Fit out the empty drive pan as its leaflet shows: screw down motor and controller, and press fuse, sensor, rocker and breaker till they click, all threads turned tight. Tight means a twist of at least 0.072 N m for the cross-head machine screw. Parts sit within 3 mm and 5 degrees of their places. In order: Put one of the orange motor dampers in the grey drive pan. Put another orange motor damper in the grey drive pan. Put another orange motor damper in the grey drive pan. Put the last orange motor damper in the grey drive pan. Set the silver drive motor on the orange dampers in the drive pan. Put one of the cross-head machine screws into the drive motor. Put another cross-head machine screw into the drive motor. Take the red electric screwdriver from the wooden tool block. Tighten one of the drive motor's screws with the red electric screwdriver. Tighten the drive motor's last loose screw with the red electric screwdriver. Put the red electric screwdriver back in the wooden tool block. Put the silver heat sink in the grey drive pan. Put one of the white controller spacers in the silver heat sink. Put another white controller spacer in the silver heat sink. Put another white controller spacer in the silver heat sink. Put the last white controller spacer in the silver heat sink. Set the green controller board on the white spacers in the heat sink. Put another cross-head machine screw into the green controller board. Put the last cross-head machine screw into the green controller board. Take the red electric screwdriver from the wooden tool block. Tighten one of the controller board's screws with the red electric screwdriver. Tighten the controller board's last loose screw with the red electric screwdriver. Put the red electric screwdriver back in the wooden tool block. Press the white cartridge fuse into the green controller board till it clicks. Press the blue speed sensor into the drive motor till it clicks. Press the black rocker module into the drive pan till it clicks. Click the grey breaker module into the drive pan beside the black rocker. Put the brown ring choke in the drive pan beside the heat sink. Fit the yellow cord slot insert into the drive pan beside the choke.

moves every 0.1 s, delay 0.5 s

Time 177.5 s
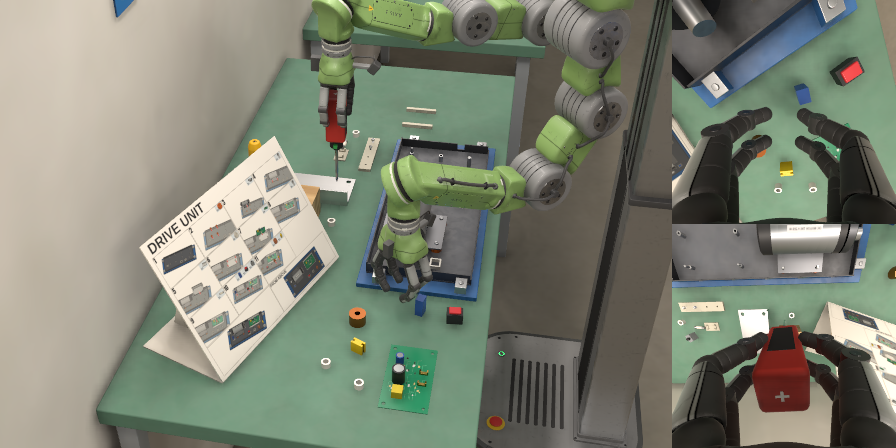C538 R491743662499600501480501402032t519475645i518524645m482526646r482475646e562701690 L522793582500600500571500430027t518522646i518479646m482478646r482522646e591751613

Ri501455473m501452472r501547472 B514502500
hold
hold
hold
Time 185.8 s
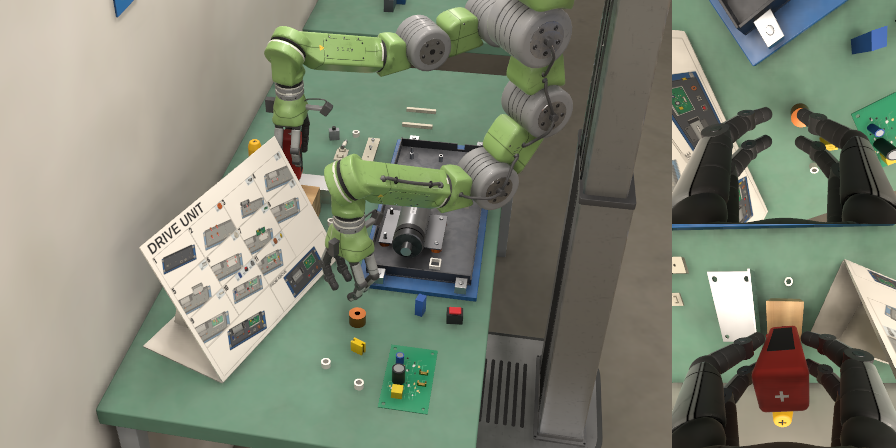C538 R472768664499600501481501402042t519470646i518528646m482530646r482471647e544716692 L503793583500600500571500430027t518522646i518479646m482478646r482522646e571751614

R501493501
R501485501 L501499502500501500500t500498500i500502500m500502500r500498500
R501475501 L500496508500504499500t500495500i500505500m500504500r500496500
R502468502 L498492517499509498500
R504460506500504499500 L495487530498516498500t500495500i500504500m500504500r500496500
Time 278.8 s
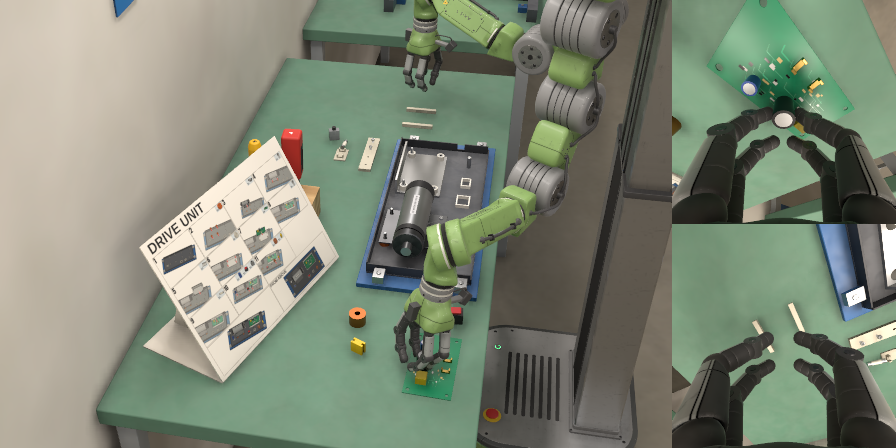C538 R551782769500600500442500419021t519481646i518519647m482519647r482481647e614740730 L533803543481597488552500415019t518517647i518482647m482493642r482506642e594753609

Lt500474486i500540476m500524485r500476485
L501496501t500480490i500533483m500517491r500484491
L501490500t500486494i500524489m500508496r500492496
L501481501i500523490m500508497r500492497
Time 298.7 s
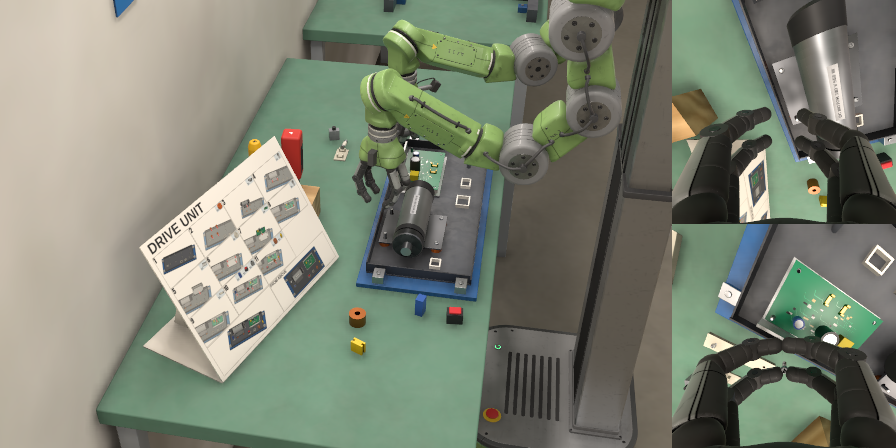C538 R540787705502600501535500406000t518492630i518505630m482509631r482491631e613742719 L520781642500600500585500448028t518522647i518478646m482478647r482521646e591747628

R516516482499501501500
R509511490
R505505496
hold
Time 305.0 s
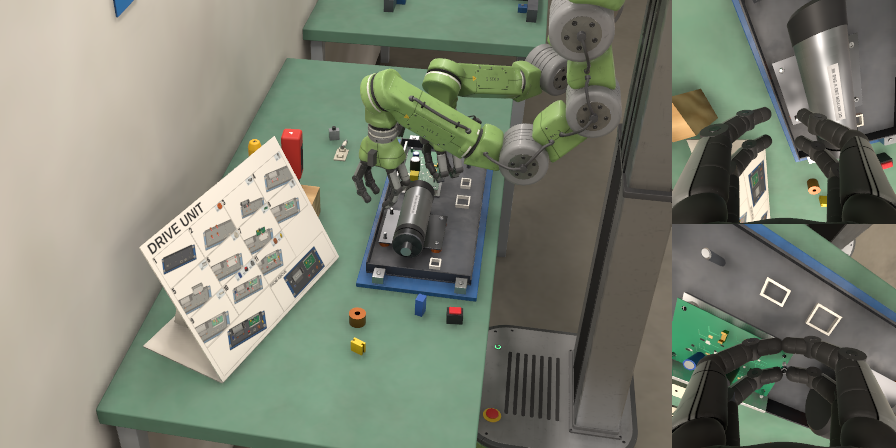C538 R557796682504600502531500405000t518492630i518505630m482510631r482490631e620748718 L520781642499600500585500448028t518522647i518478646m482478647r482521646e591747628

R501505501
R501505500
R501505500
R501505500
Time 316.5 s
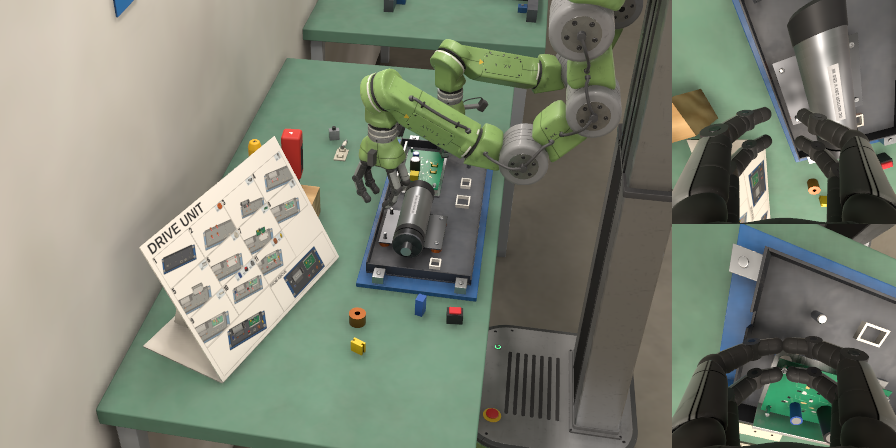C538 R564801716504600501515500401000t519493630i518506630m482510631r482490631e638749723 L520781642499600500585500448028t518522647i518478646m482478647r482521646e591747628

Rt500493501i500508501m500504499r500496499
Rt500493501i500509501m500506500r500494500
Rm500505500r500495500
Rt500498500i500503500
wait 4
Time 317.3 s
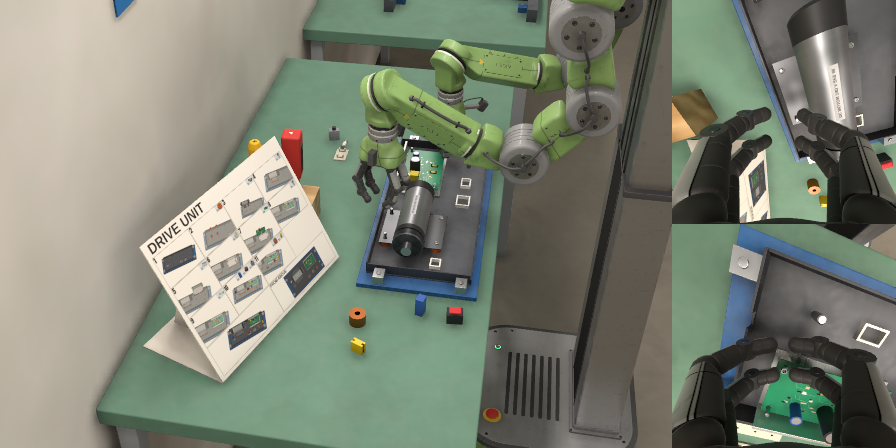C538 R564801716504600501515500401013t519485631i518514631m482514631r482486631e638749723 L520781642499600500585500448028t518522647i518478646m482478647r482521646e591747628

R501495500 L496495503500504501500t500506500i500495500m500495500r500506500
R501489500 L491489506500509502500t500511500i500489500m500489500r500511500
R501483500 L484482512499515502500t500512500i500488500m500488500r500512500
R501480500 L478475517499520502500
R501484500 L474470520500524503500
R500490500 L473467522500527503500r500502500
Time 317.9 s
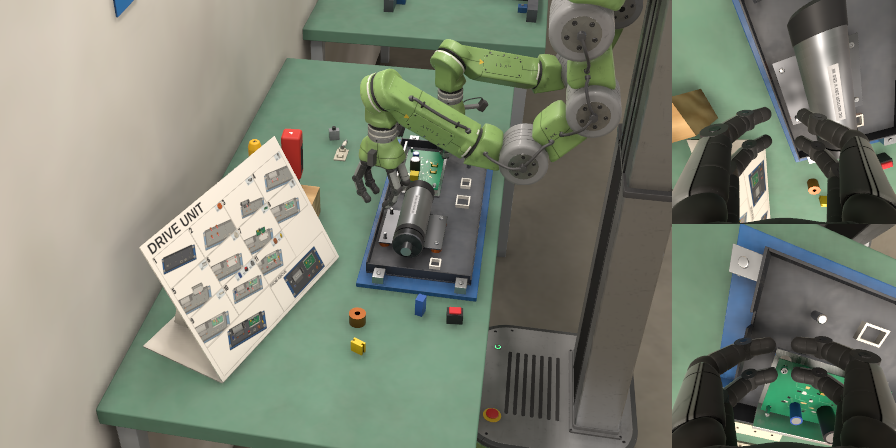C538 R564800716504600501515500401014t519485631i518515631m482515630r482485631e638748723 L518780643499600500583501444033t518525647i518475646m482476647r482524646e590746628

R501495500 L472466522500528502500
L472466520500528502500
L470466517499528502500
L467468514498527502500
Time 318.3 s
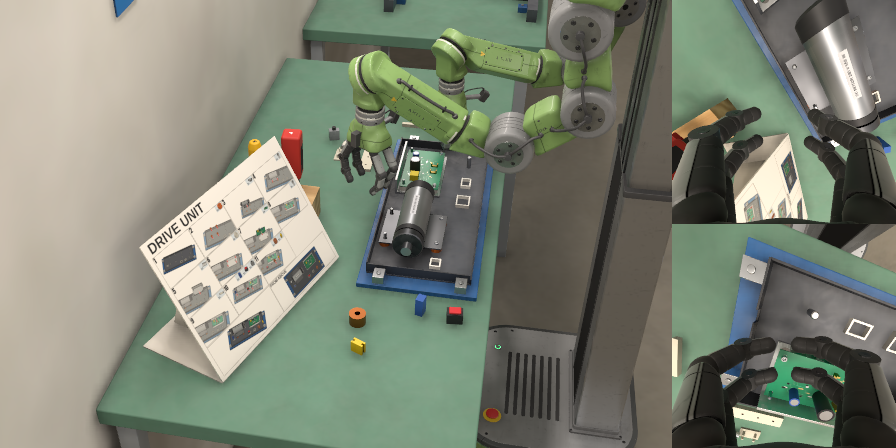C538 R564793716503600501515500401014t519485631i518515631m482515630r482485631e637746723 L508769651495600500561503421053t518535647i518465646m482466647r482534646e581739632

Re499496500 L463473511498525501500
L460479508499523500500
L461487506499518498500
L466495504499511497500
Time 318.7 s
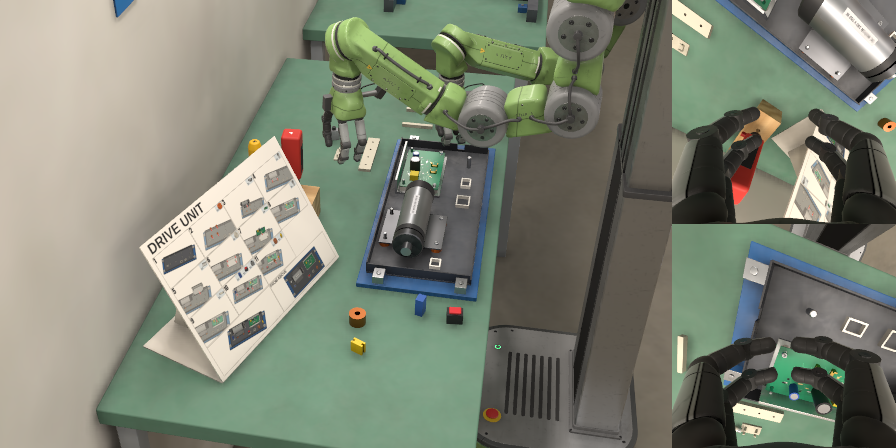C538 R564792716504600501515500401014t519485631i518515631m482515630r482485631e637746723 L494755659494600500523502403053t518535647i518465646m482465647r482535646e567726637

L476499502500505498500
R501499499 L487501500500502499500
L496501499
hold
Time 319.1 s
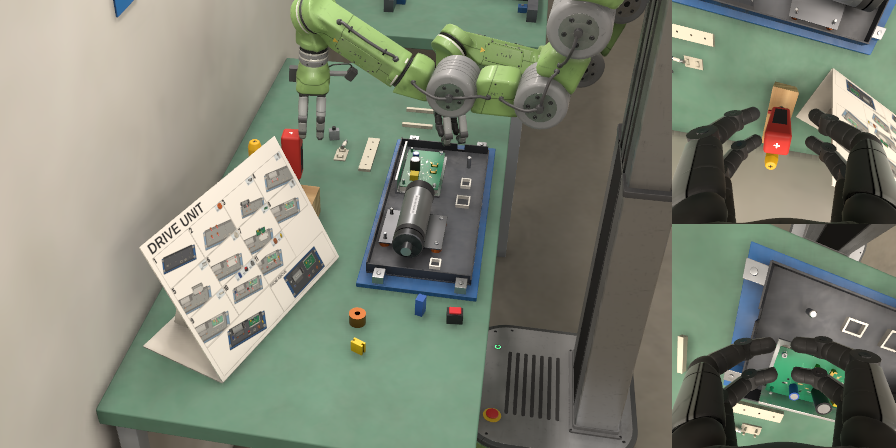C538 R564792716504600501515500401014t519485631i518515631m482515630r482485631e637745723 L479748663497600500494500400054t518535647i518465646m482465647r482535646e551712642

hold
L501499500
hold
hold
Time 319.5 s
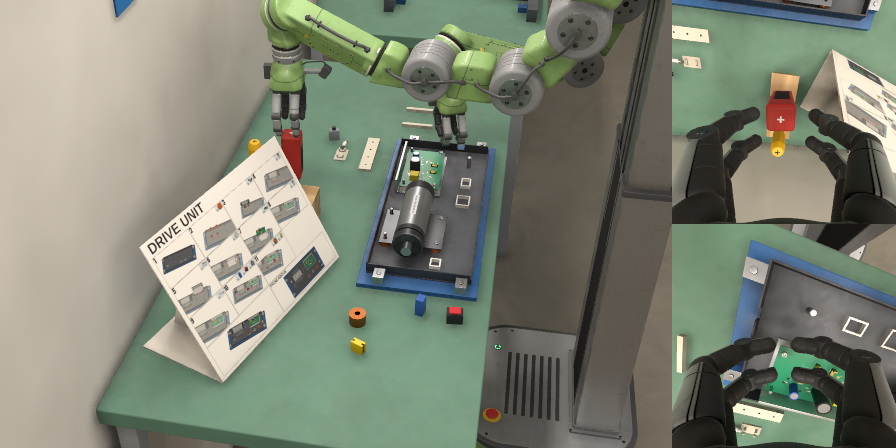C538 R564792716504600501515500401014t519485631i518515631m482515630r482485631e637745723 L472748663500600499488499401054t518535647i518465646m482465647r482535646e543707643

hold
hold
hold
hold
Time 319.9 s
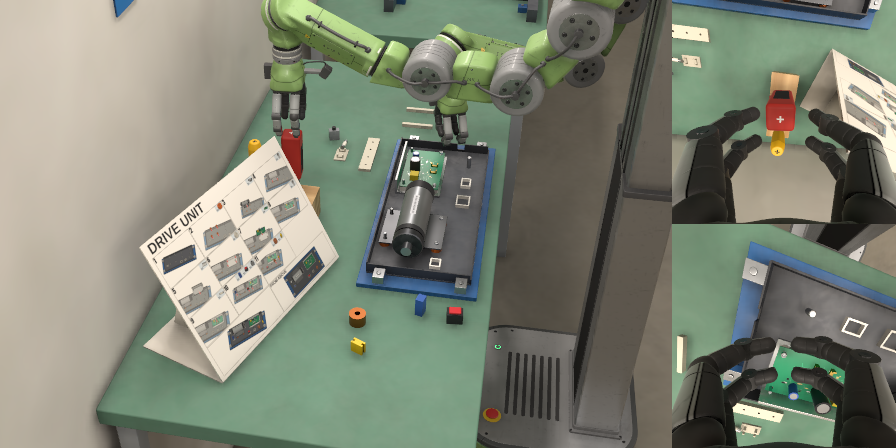C538 R564792715504600501515500401014t519485631i518515631m482515630r482485631e637745723 L472748663499600499489499401054t518535647i518465646m482465647r482535646e543708643

hold
hold
L502499499
hold
hold
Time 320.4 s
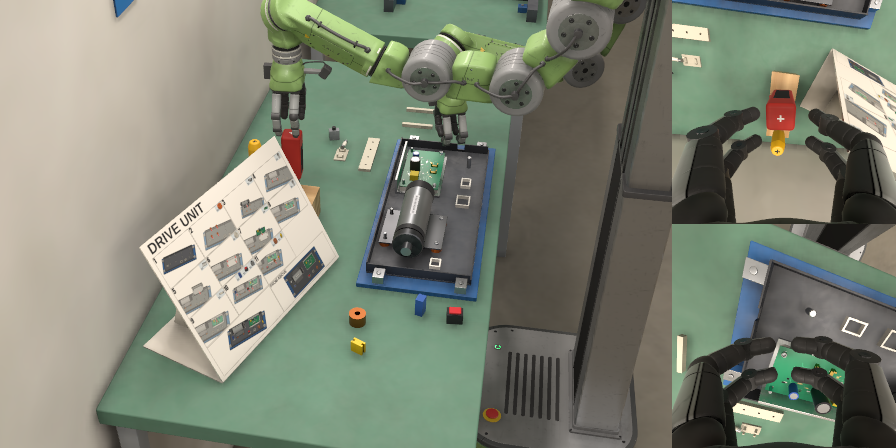C538 R564792715504600501515500401014t519485631i518515631m482515630r482485631e637745723 L472748663499600499489499401054t518535647i518465646m482465647r482535646e543708643

hold
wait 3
Re497506499 L502508502501502500500
L502517504501503499500
L502524502500503499500
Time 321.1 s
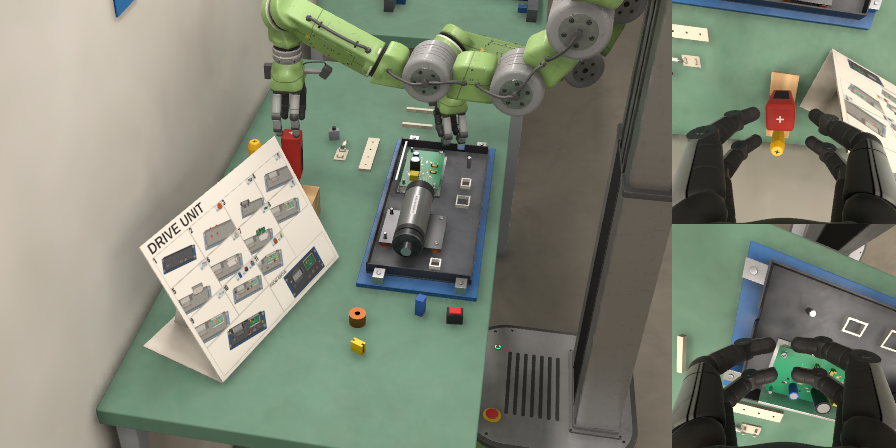C538 R564792715504600501515500401014t519485631i518515631m482515630r482485631e637745723 L472748663499600499489499401054t518535647i518465646m482465647r482535646e544708643

L501526501
L502529500
L502526500
L502520499
L502513499
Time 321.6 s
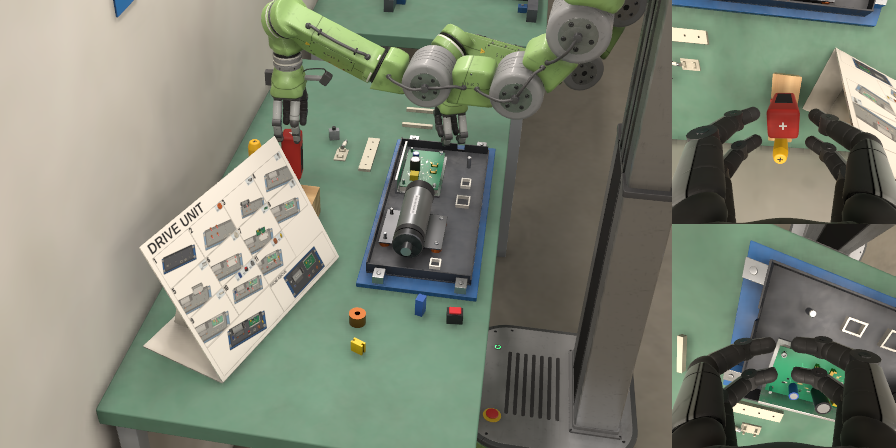C538 R564792716504600501515500401014t519485631i518515631m482515630r482485631e637746723 L472756664500600500485500401054t518535647i518465646m482465647r482535646e544712644

L501506499
hold
hold
Lt500497500i500503500m500503500r500497500
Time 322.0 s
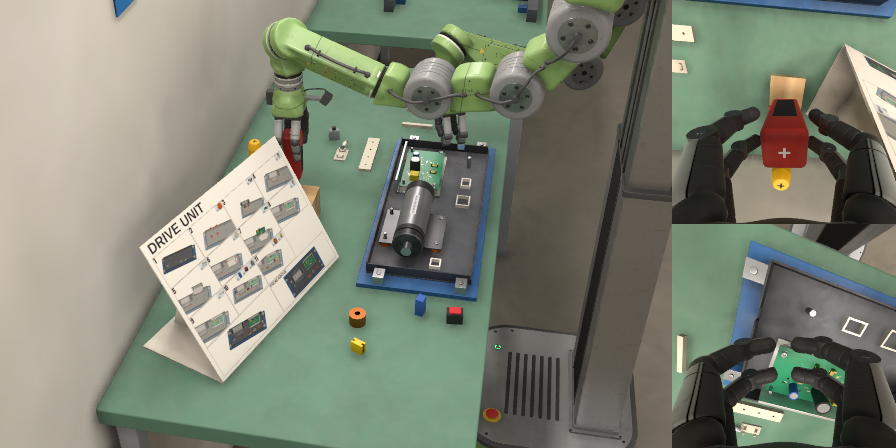C538 R564792715504600501515500401014t519485631i518515631m482515630r482485631e637746723 L472766665500600500485500401054t518535647i518465646m482465647r482535646e545719643

Lt500491500i500508500m500509500r500492500
Lt500488500i500512500m500513500r500488500
Lt500488500i500512500m500513500r500488500
Lt500499500i500503500m500502499r500499500
Lt500486495i500519493m500521492r500480493
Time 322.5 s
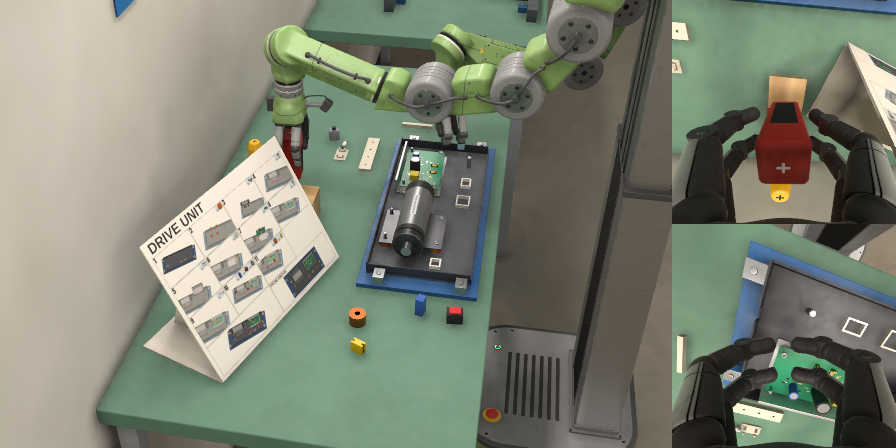C538 R564792716504600501515500401014t519485631i518515631m482515630r482485631e637746723 L472767664500600500485500401053t518534647i518465646m482466647r482534646e545720643

Lt500472487i500538482m500539480r500462482
Lt500463480i500549470m500550469r500450470
Li500548472m500549470
Lt500466482
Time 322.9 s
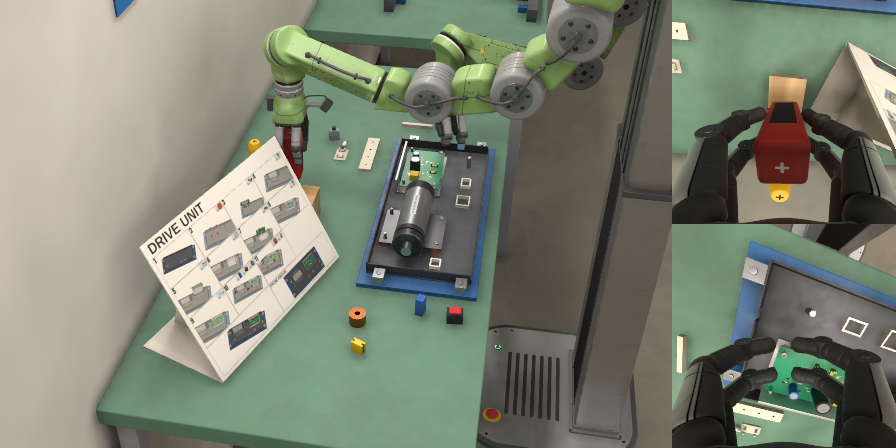C538 R564792715504600501515500401014t519485631i518515631m482515630r482485631e637746723 L472767664500600500485500401037t518526648i518472647m482473648r482528647e545720643

Lt500471487i500541479m500543477r500458479
Lt500476490i500535484m500537482r500464484
hold
hold
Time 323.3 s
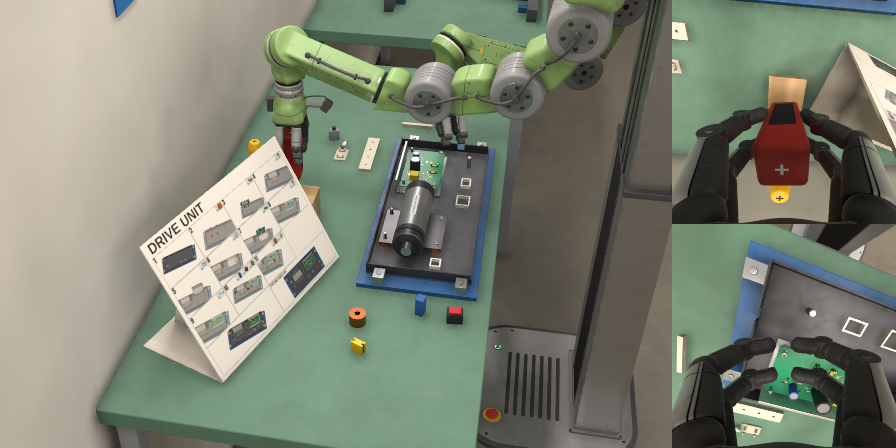C538 R564792715504600501515500401014t519485631i518515631m482515630r482485631e637746723 L472768664500600500485500401033t518524646i518474646m482475646r482526646e545720643

hold
L501497501
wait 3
R501491500 L502491500
R501483500 L502483500
R501482500 L501473500t500474489i500538482m500539481r500461482
R502485500 L502465501t500471486i500542478m500544476r500457478
R502491500 L503455503t500467484i500546474m500547472r500453474
L506452508500502500500t500466483i500547472m500549470r500452472
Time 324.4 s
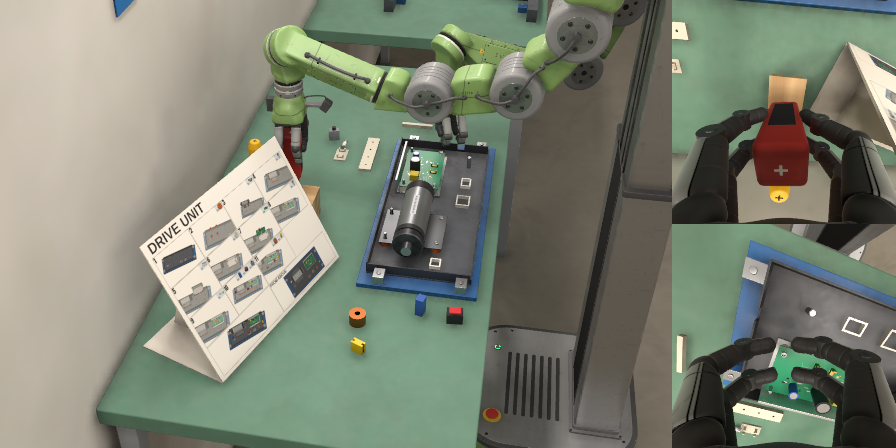C538 R564790715504600501515500401014t519485631i518515631m482515630r482485631e637746723 L472766664500600500485500401033t518524646i518474646m482475646r482526646e545719643

L514463523500506500500
R501500500 L523478537500509500500
L528488545500511499500
L529492546500511499500
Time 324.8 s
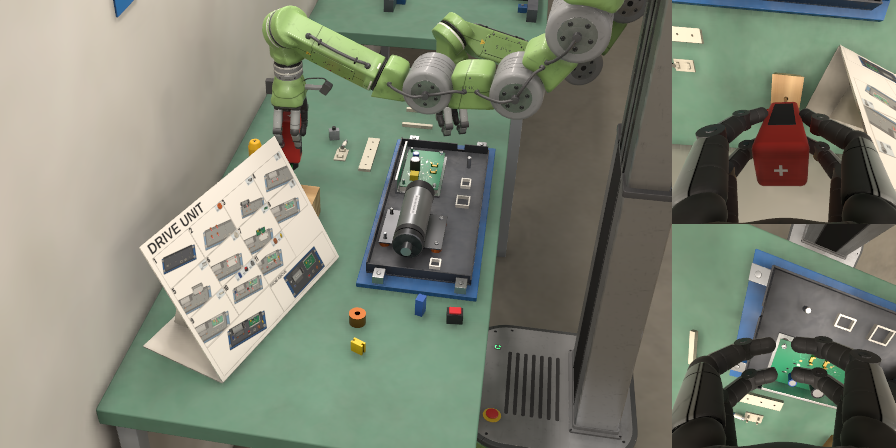C538 R564785716504600501515500401014t519485631i518515631m482515630r482485631e636743723 L473750666500600500485500401033t518524646i518475646m482475646r482526646e544712644

L526498542500510500500
L522501536500508500500
L516503524500506500500
L510504513500504500500
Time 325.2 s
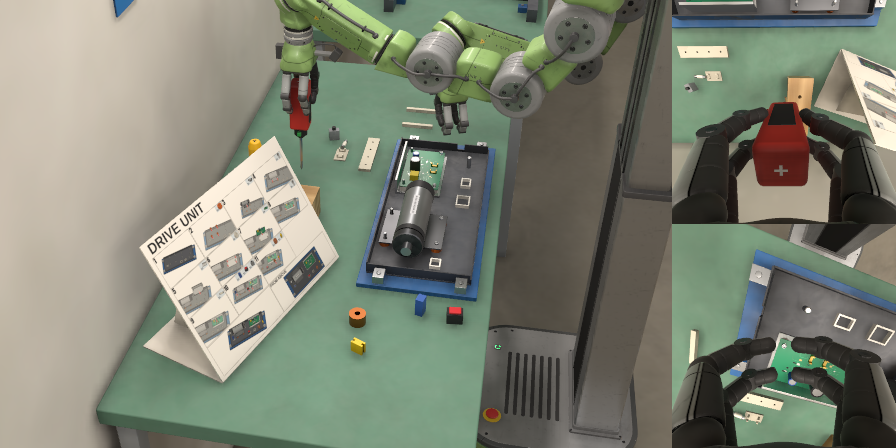C538 R564785716504600501515500401014t519485631i518515631m482515630r482485631e636743723 L480741679500600500473500404033t518523646i518475646m482475646r482526646e548705651

L505503505
hold
L501498499501500500500
hold
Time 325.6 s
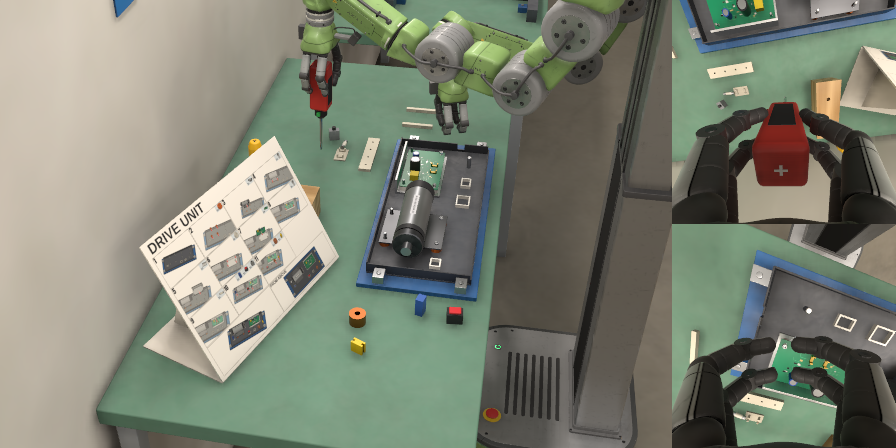C538 R564785716504600501515500401014t519485631i518515631m482515630r482485631e636743723 L490742695499600499461499408033t518523646i518475646m482475646r482526646e552705658

B499500500
B493503500
B482508500
R503499498500500500500 B469514500
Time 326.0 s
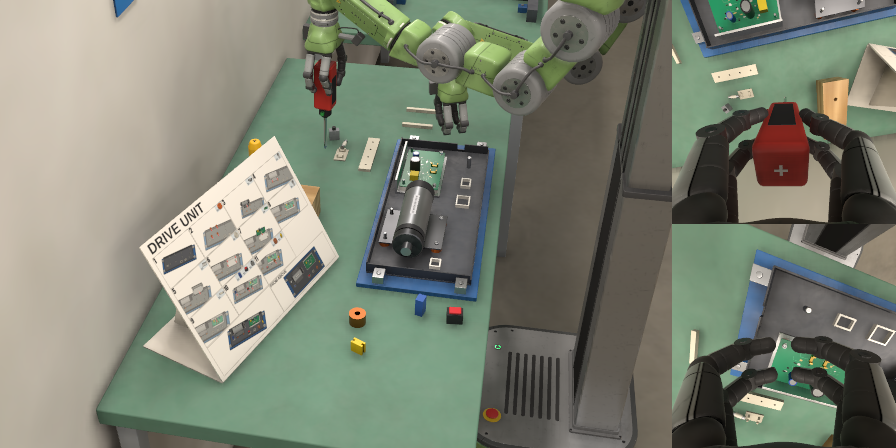C538 R564785716504600501515500401014t519485631i518515631m482515630r482485631e636743723 L490743697500600500460500408033t518523646i518475646m482475646r482526646e553706659

B457518500
B449521501
B445523501
B446524500
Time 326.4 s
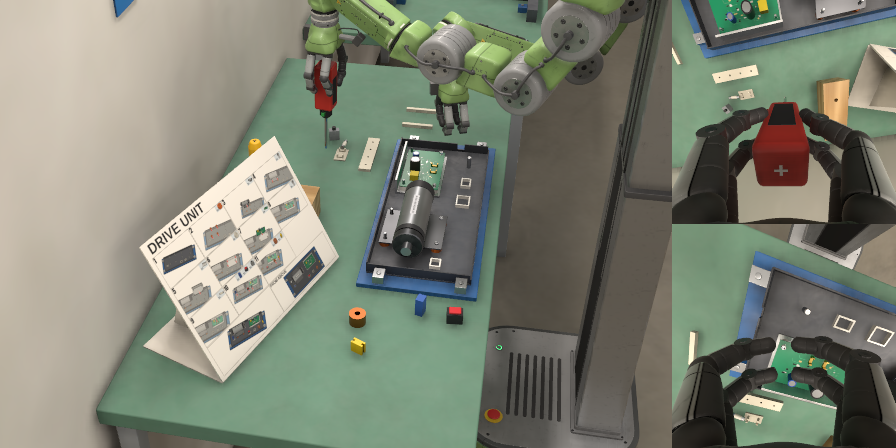C538 R566785714504600500515500401014t519485631i518515631m482515630r482485631e639743720 L492744696500600500460500408033t518523646i518475646m482475646r482526646e556706656

B449522500
B456519500
B466515500
B479509500
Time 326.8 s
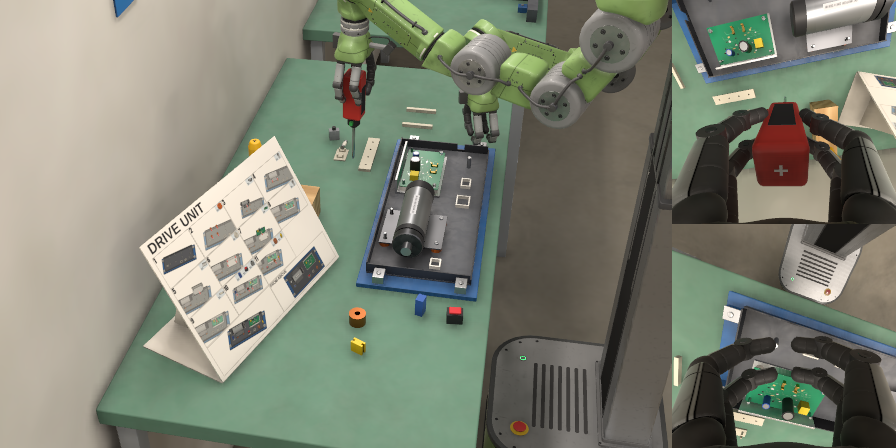C538 R587785700504600501515500401014t519485631i518515631m482515630r482485631e658743708 L513743681499600500460500408033t518523646i518475646m482475646r482526646e575707643

B491504500
hold
hold
R499500501
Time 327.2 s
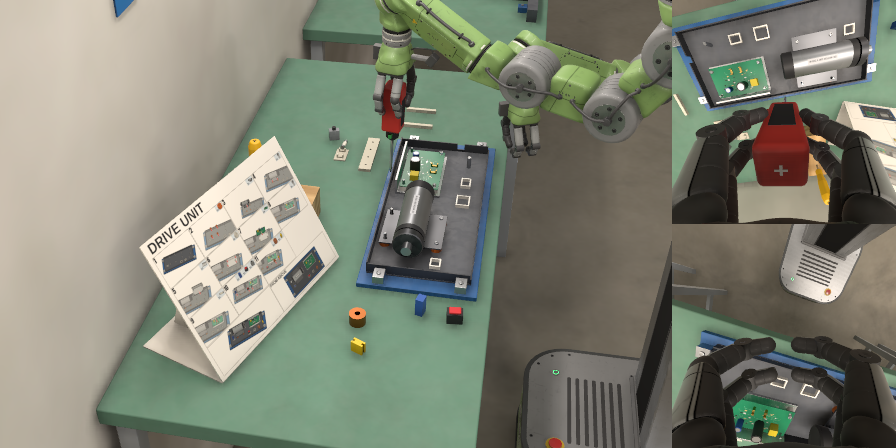C538 R604785688504600501515500401014t519485631i518515631m482515630r482485631e675743696 L531743669499600500460500408033t518523646i518475646m482475646r482526646e592706632

hold
hold
hold
hold
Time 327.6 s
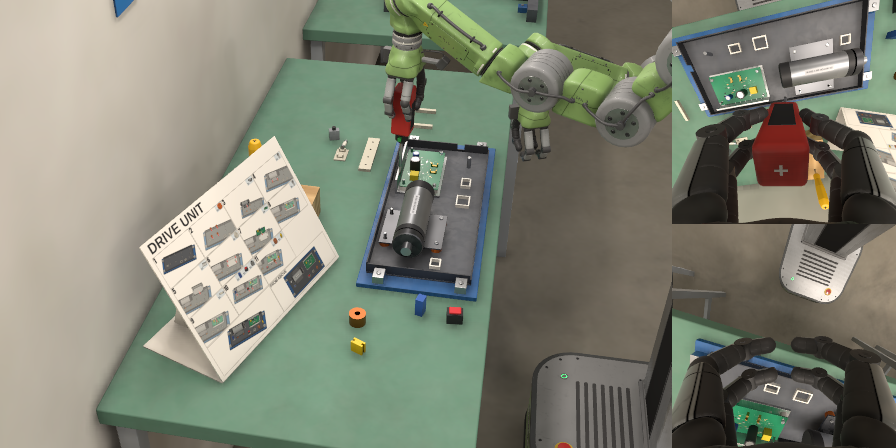C538 R605785688504600501515500401014t519485631i518515631m482515630r482485631e677743694 L531744668500600500460500408033t518523646i518475646m482475646r482526646e594707630

hold
hold
L505497503
L513496506
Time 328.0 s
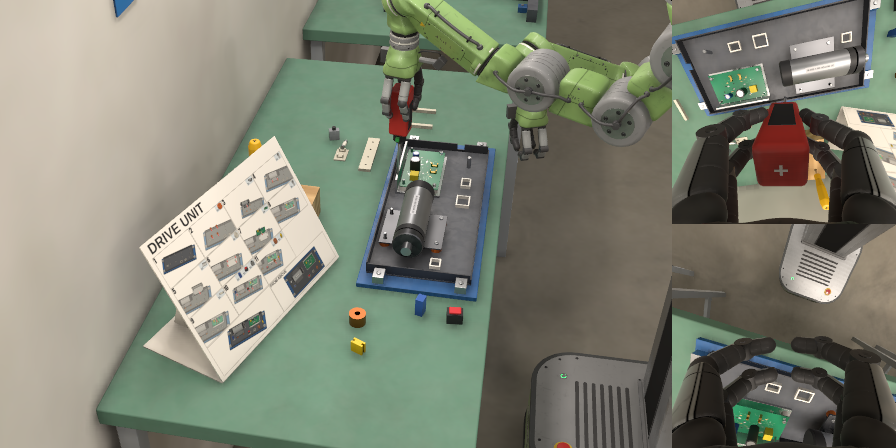C538 R606785687504600501515500401014t519485631i518515631m482515630r482485631e677743694 L532743668500600500460500408033t518523646i518475646m482475646r482526646e594706630

L521500510500499500500e512500503
Re499500500 L528507514500498500500e517501503
Re498502500 L531514517e519506503
L530519518500499499500e518510503
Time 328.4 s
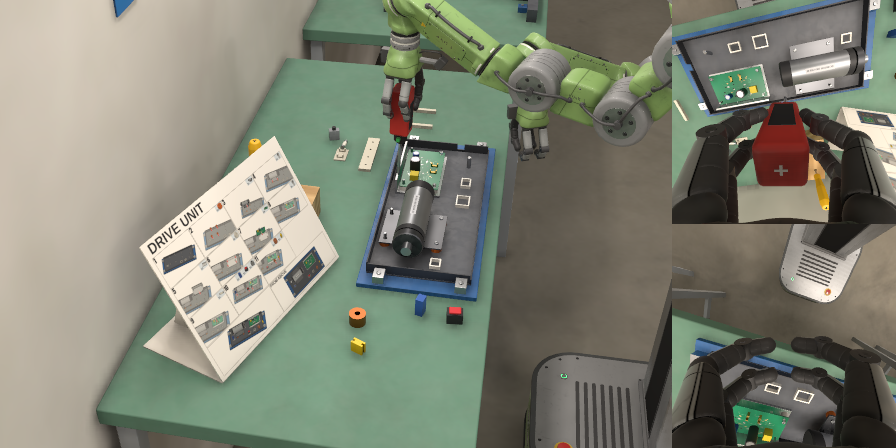C538 R605785687504600501515500401014t519485631i518515631m482515630r482485631e677743694 L532743669500600500460500408033t518523646i518475646m482475646r482526646e595706630

L525520515500498499500e515511503
L519518511e512511502
L513513507e507510501
L508507503e503507501
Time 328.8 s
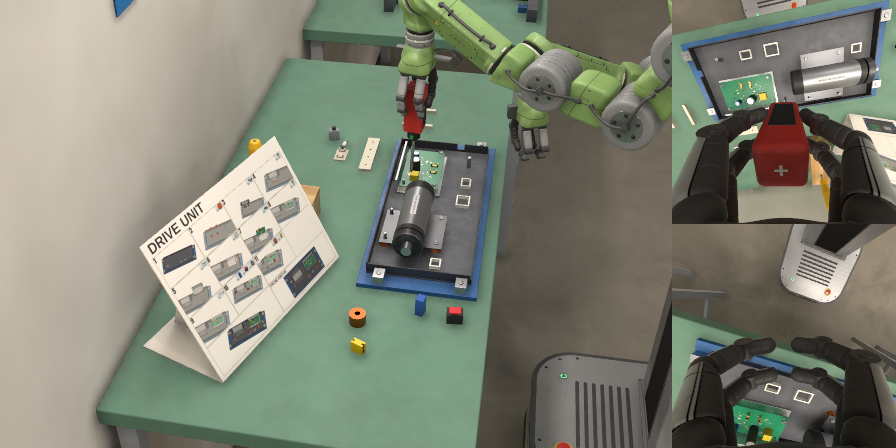C538 R606785687504600501515500401014t519485631i518515631m482515630r482485631e677743694 L543746675500600500462500408033t518523646i518475646m482475646r482526646e602708631

L504502500e501503500
Le500500500
hold
L501499499
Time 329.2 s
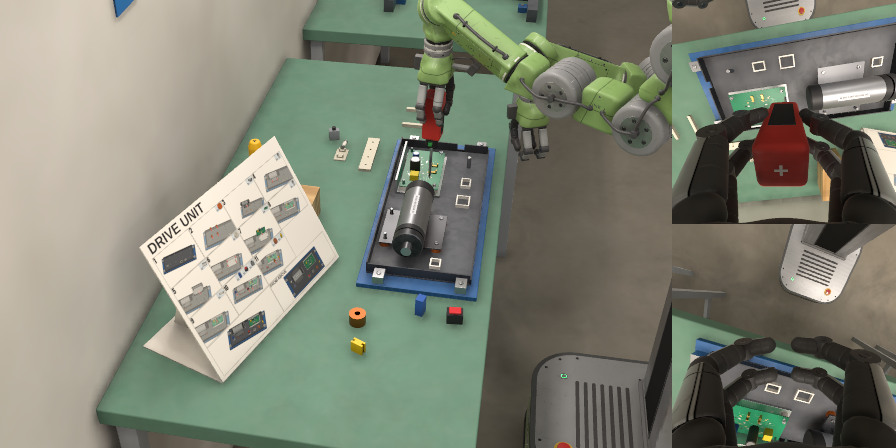C538 R605785687504600501515500401014t519485631i518515631m482515630r482485631e677743694 L551755680500600500463500407033t518523646i518475646m482475646r482526646e608713632

hold
hold
hold
hold
hold
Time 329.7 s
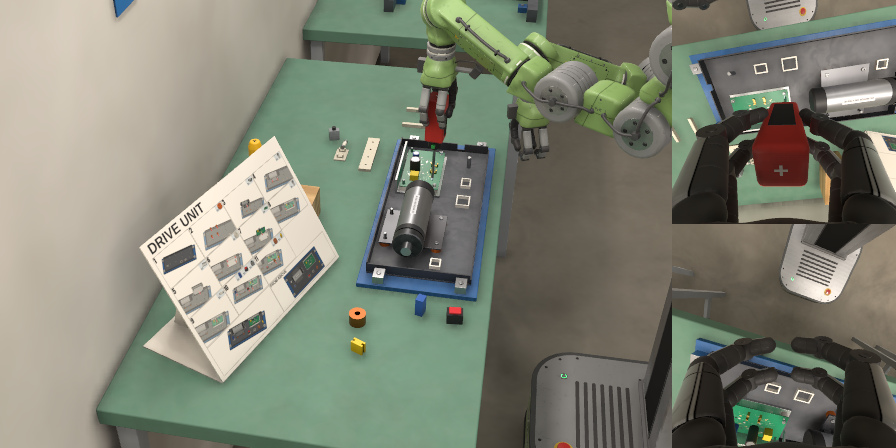C538 R605785687504600501515500401014t519485631i518515631m482515630r482485631e677743694 L552756681501600500463500407033t518523646i518475646m482475646r482526646e608714632

Li501547472m501549470r501452471
hold
L501499498
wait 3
L502500498
L503502497501500499500
L503503497502500499500
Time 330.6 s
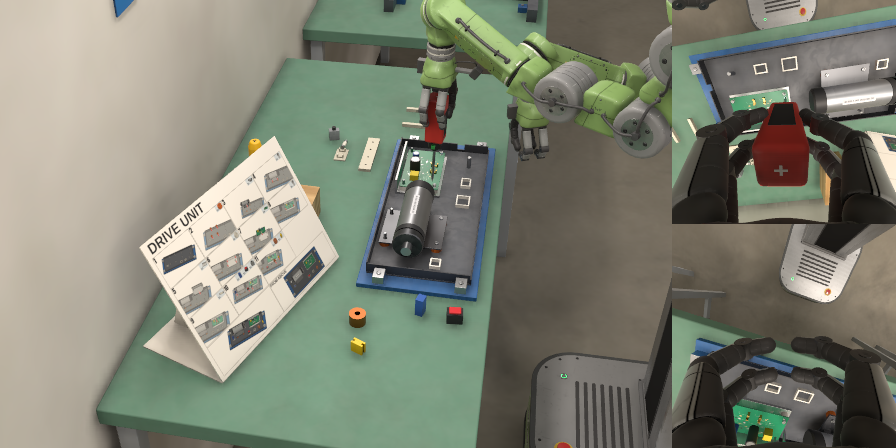C538 R605785687504600501515500401014t519485631i518515631m482515630r482485631e677743694 L552756680501600500463500407033t518523646i518475646m482475646r482526646e608714632

L503502497
L502501498
hold
hold
hold
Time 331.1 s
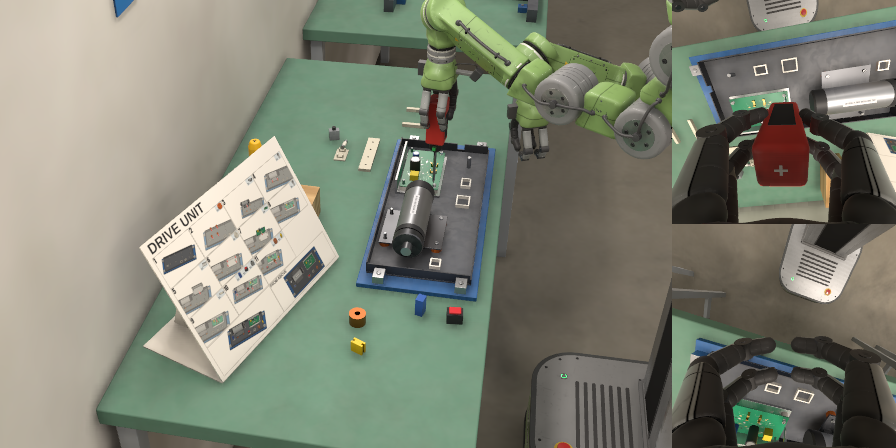C538 R605785687504600501515500401014t519485631i518515631m482515630r482485631e677743694 L553757680501600501463502407033t518523646i518475646m482475646r482526646e608715631

hold
L501501499
L501504499
L502504499
L501504498
L501505498500500499500
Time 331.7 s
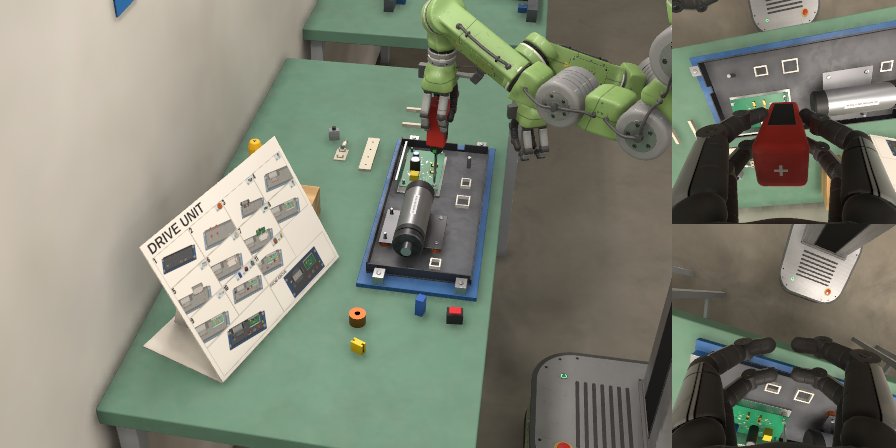C538 R605785687504600501515500401014t519485631i518515631m482515630r482485631e677743694 L553758680502600501463502407033t518523646i518475646m482475646r482526646e609716631

L501506498
L501507499
L501508499
hold
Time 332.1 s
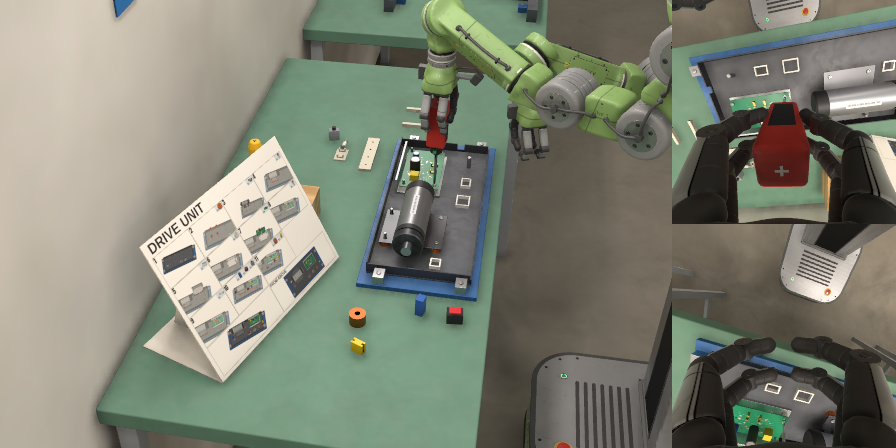C538 R606785687504600501515500401014t519485631i518515631m482515630r482485631e677743694 L553759680501600502463502407033t518523646i518475646m482475646r482526646e609717631

L502508498499501500500t500467484i501547473m501549471r501452472
Li501547473m501549471r501452472
Li501547473m501549471r501452472
Li501547472m501549470r501452471
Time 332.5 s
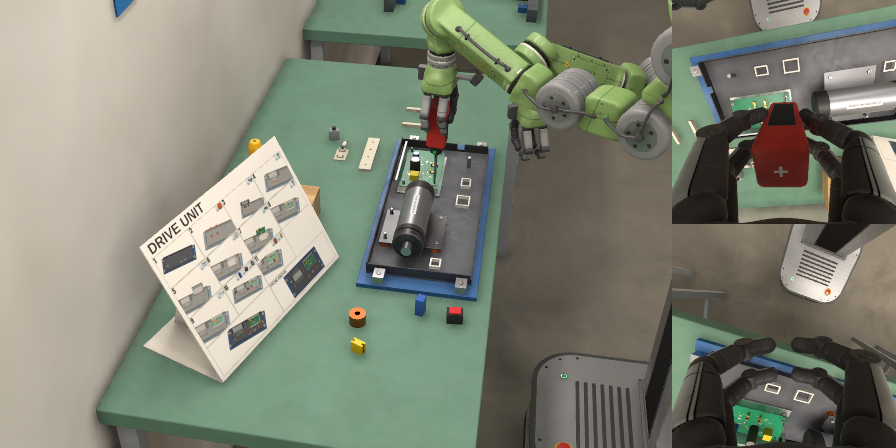C538 R606785687504600501515500401014t519485631i518515631m482515630r482485631e677743694 L553759680502600502463503407032t518523646i518475645m482475646r482526645e608717631

L502508498i501547472m501549470r501452471
Li501547472m501549470r501452471
L502508498t499467484i501547473m501549471r501452472
Li501547473m501549471r501452472
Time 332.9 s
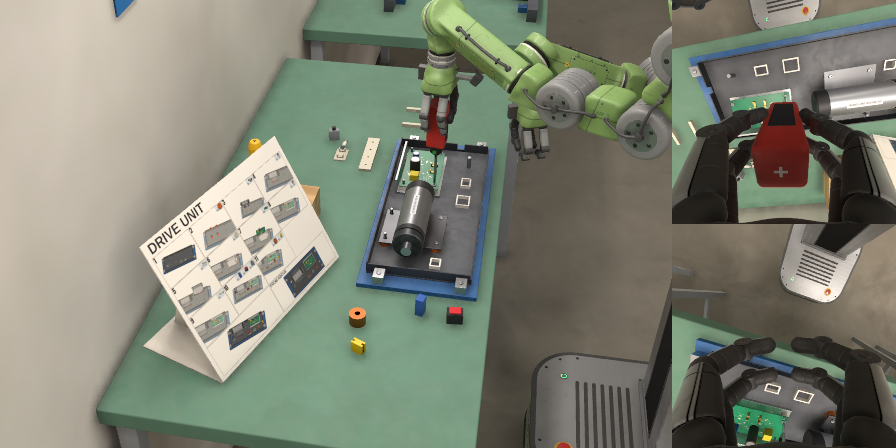C538 R606785687504600501515500401014t519485631i518515631m482515630r482485631e677743694 L553759680501600502462502407032t519523646i518475645m482475646r482526646e608717631

L501508498500501499500i501547473m501549471r501452472
Li501547473m501549471r501452472
L502509498i501547473m501549471r501452472
L502508498i501547473m501549471r501452472
